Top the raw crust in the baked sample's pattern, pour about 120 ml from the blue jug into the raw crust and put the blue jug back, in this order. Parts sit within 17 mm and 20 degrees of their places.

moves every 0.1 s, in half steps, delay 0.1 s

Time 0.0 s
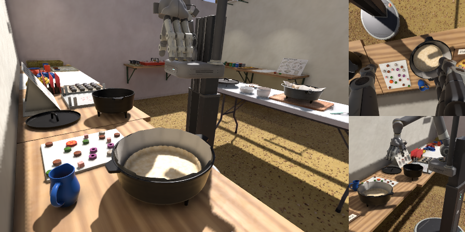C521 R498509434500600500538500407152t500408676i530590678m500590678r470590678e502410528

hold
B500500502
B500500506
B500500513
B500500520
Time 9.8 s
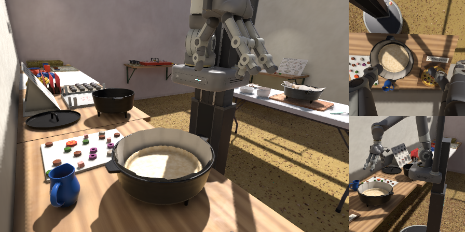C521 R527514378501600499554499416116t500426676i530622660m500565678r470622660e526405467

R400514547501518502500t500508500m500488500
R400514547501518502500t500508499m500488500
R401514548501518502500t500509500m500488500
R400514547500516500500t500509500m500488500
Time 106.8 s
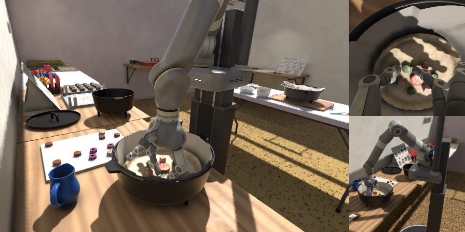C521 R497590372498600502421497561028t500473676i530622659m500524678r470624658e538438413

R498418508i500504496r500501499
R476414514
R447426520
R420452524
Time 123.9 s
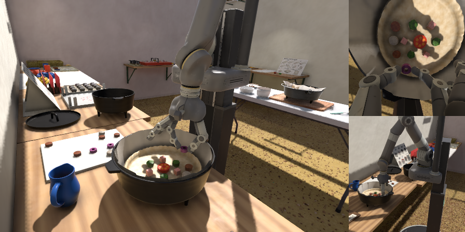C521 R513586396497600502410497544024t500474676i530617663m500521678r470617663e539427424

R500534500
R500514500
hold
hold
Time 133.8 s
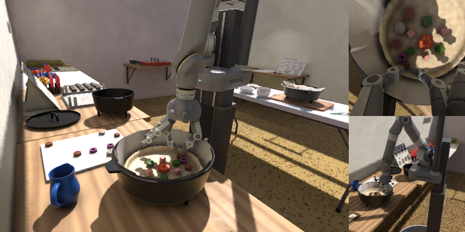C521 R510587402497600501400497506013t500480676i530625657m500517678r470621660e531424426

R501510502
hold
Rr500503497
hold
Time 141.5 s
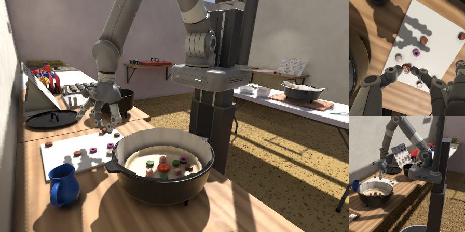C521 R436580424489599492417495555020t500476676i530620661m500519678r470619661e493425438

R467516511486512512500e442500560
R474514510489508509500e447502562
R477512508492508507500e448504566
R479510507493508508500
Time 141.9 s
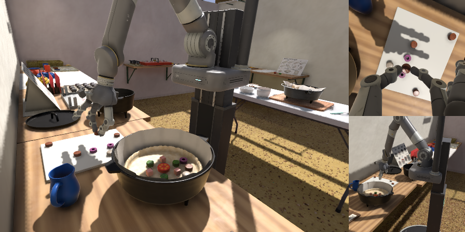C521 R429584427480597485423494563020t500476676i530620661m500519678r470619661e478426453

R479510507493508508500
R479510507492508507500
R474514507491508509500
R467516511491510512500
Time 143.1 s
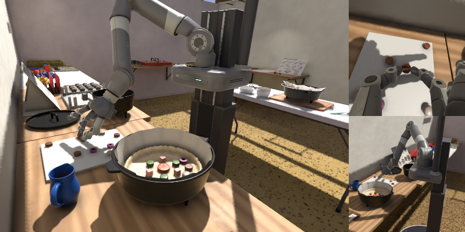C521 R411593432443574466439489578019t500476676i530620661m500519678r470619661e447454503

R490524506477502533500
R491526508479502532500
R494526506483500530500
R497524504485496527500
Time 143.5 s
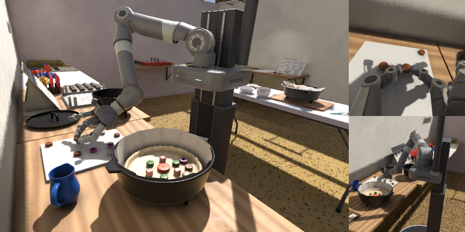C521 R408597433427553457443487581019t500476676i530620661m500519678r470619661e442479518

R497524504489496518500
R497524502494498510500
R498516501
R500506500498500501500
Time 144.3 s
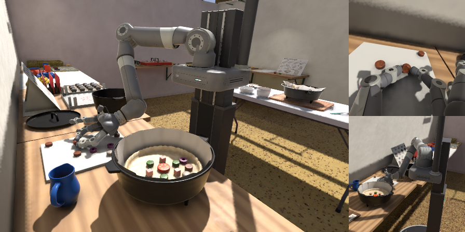C521 R407602434422541452443487581019t500476676i530620661m500519678r470619661e441496524

R503504501
R505504504
hold
hold
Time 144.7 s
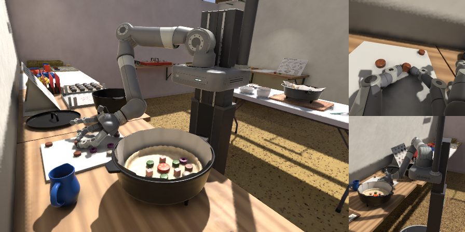C521 R407602434423541452443488581019t500476676i530620661m500519678r470619661e441496524

hold
Rm500499500
hold
R500500500t500499500m500501500
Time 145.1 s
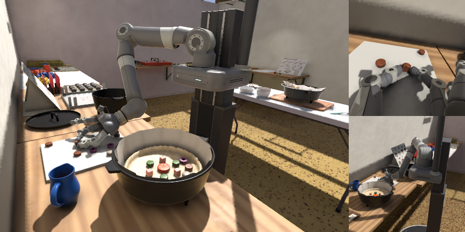C521 R407602434423541452443488581019t500476676i530620661m500519678r470619661e441496524

Rt500497500m500502500
Rt500496500m500504500
Rt500494500m500505500
Rt500492500i500502498m500507500r500503498
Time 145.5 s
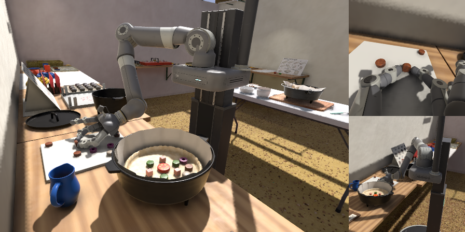C521 R407602434423542452443488581025t500474675i530620661m500522678r470619661e441496524

Rt500492500i500503497r500504497
Rt500493501i500504497r500504497
Rt500494501r500502498
Rt500495501
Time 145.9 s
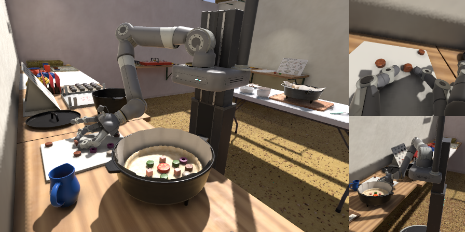C521 R407602434423541452443488581036t500469675i530625657m500528678r470623659e441495524

Rr500502498
R502500499501500497500r500504496
R499498498506502490500
R498494497512502484500
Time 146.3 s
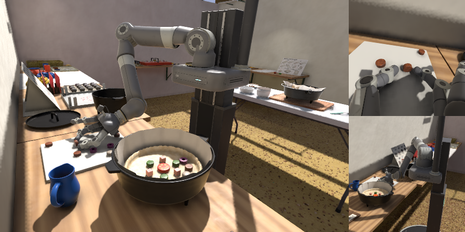C521 R407602434423543453443489582038t500467676i530624657m500528678r470622660e442495524

R497492495517504477500
R495492496517506470500t500502500
R495490496518506467500t500504500
R495488496521504468500
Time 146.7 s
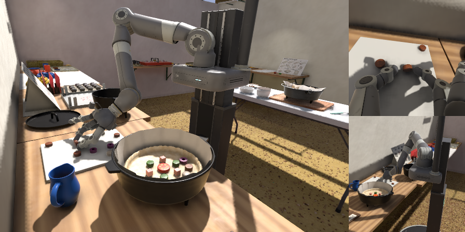C521 R407601434434565463444490582038t500466676i530624657m500528678r470622659e441474513

R495488496523504467500t500503500
R495490496523504467500t500502500
R494490494520506466500
R495490496519506469500
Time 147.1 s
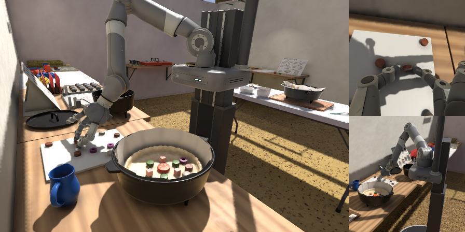C521 R406600433451584476445491583035t500469676i530624657m500528678r470622659e446453494

R495490496516504475500
R495494496511502482500e527464425
R496498500508500486500
R499500503510500485500
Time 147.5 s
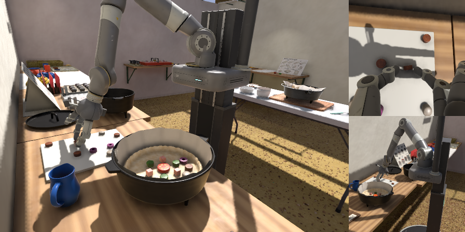C521 R406598432463591483445493583035t500470676i530624657m500528678r470622659e451445480

R499498498509502488500
R501502497508502489500i500500499
R502504503506502490500
R496496497506500494500i500501499
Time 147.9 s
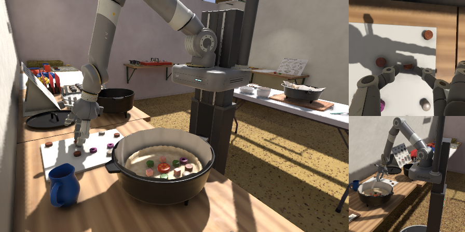C521 R406599432471595489445494583035t500470676i530623659m500528678r470622659e458442461

R495494496506500494500i500505496
R496496497505502493500i500505496
R498498501505502493500e534518430
R498496501506500494500
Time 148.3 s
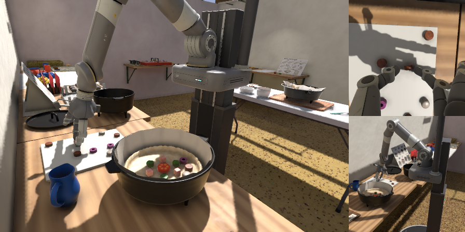C521 R405598432476597492446494584035t500470676i530625657m500528678r470622659e468443440

R500498500506500494500
R500500500505500493500
R496498500508502486500
R494496497514502476500
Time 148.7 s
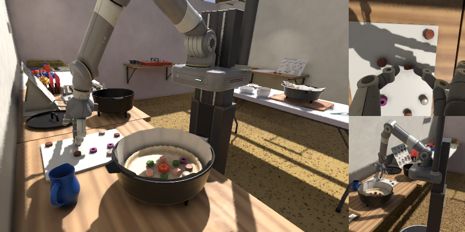C521 R405597432482598495445494584035t500470676i530624658m500528678r470622659e473447431

R494494494517502470500
R494494497520504466500
R492496498520504466500
R494496497518502467500
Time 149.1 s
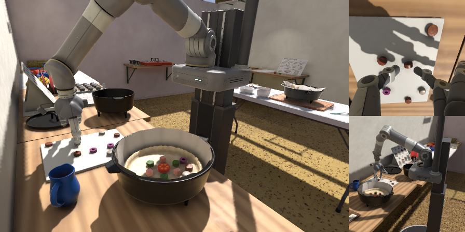C521 R404595431505599509446495584035t500470676i530624658m500528678r470622659e475459420

R495496496517502470500
R495496498515504473500
R497498499511502478500
R499500498507500487500
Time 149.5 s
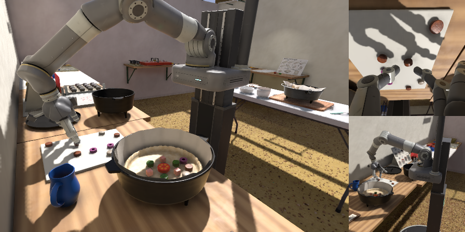C521 R403594431528594522447496585035t500470676i530624658m500528678r470622659e466474420

R501500497502500495500
hold
hold
R498502501t500501500i500501499m500499500r500503497
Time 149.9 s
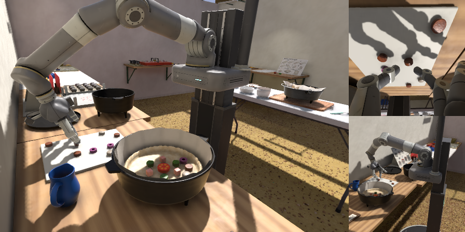C521 R404594430530593522447496585035t500470676i530624658m500528678r470622659e465476421

R495508503500492500500t500502499m500496499r500502498
R491518505500484500500t500505499i500498501m500491498r500499500
R495524503500482500500t500501500i500502498m500499500r500505496
R500524500500482500500i500504496m500502501r500503497
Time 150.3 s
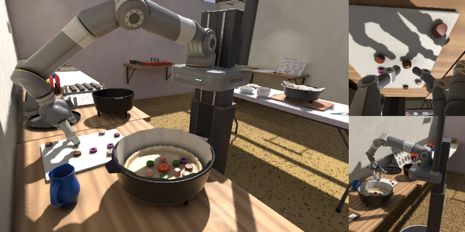C521 R402597431528593525441497580027t500472675i530621661m500523677r470619662e465477421

R502520499500488500500i500505496r500503497
R500514500i500505496r500505496
Rm500501500r500505496
R500500500i500501499r500505496
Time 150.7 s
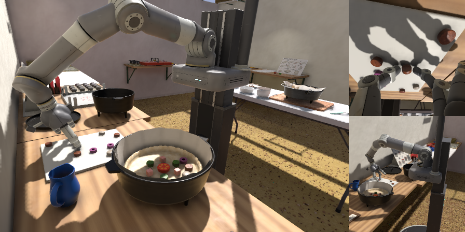C521 R402601431527593527435497576031t500472676i530624658m500526678r470621660e464480420

Ri500501499r500504497
hold
R500500500t500504500m500495500
hold
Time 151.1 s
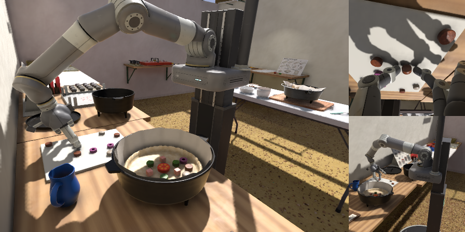C521 R402601431526593527435497576031t500472676i530623658m500526678r470624657e464480420

Rt500505500m500495500
Rt500504500m500494500
Rt500501500i500501499m500498499
Ri500499500m500497499r500497503
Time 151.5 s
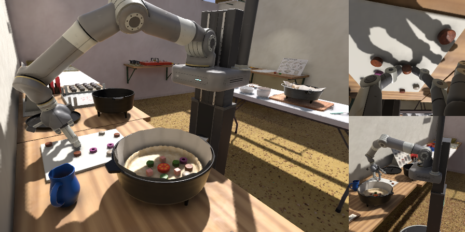C521 R402601431526593527435497576023t500475676i530623658m500521679r470625657e465480420

Ri500499501r500495504
Ri500499501r500494505
hold
R503496501495496507500
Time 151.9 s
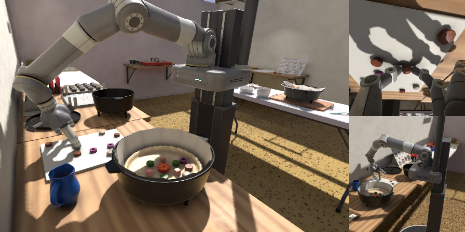C521 R402601431526593527435497576023t500475676i530621661m500521678r470620661e464480420

R505492502489490513500
R509490504485486518500
R507492505480484522500m500498499r500499501
R509494504479482523500
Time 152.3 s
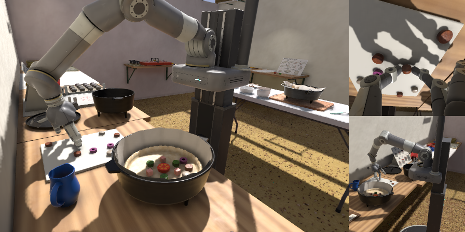C521 R403600432512598517429496570023t500475676i530621660m500521678r470619662e470467420

R509494504479482523500
R507496505478482522500
R508498507476482523500
R508498507475482521500
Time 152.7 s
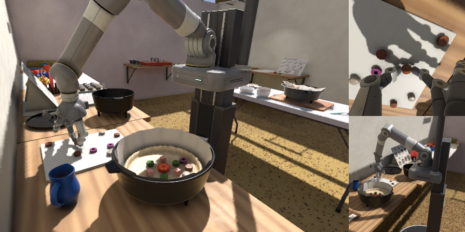C521 R405599432496600503421495561023t500475676i530621660m500521678r470618663e471456426

R507498508476484518500e462448599
R503500505481488515500
R502502503485490511500
R503500501488492507500
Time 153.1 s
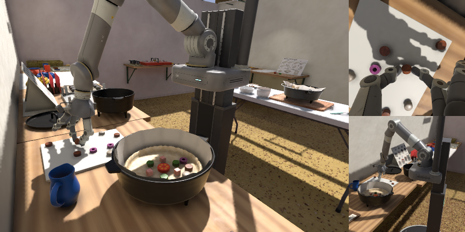C521 R406599433483597485415493552023t500475676i530621660m500521678r470618663e462443450

R502502503488492507500
R502502503488492507500
R502502503488494507500
R504504503489494504500
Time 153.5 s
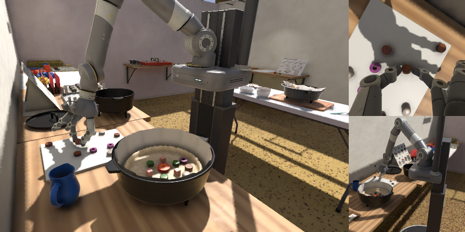C521 R407600433479595477412492548023t500475676i530621660m500521678r470618663e454443472

R501502502489492504500
R502502503490492506500
R502502503488492507500
R502504503483490507500e483552626
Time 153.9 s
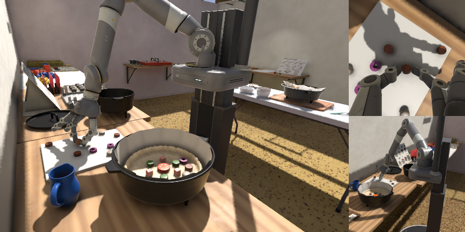C521 R407600434477592469410492543023t500475676i530621660m500521678r470618663e450447489

R502506503480488509500e490562629
R502506503480488509500
R504508503482490508500
R502508503485492506500
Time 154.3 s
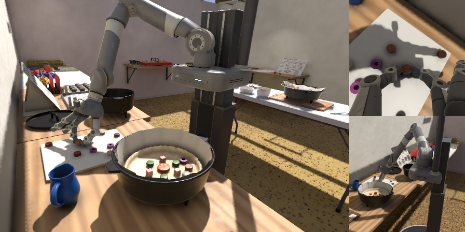C521 R407601434474585454407491536023t500475676i530621660m500521678r470618663e448462519

R502506503490496503500
hold
hold
R502504499m500499500
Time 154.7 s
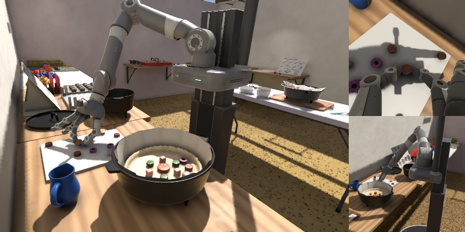C521 R407601434474582450407491534023t500475676i530621660m500521678r470618663e448466526

Rm500499500
Rt500499500m500501500
Rt500497500m500502500
Rt500496500m500503500
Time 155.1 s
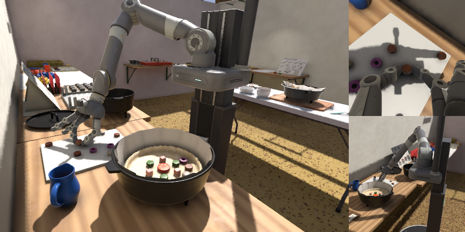C521 R407601434474582450407491534024t500475676i530621660m500522678r470618663e448466526

hold
hold
Rt500496501
R503502498501500497500
